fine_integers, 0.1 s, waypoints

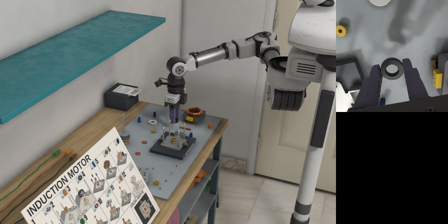R 670 -123 878, 1 1 -100, -1 -100 -1, 31. Base. Camera 102 1380 1733, 33 -83 -46, -93 -38 2
67002,-12335,87797,-31346,133,-81,3090,0,0,0

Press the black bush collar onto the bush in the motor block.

65168,-7641,94198,-31416,4,-4,2005,13,-1,3
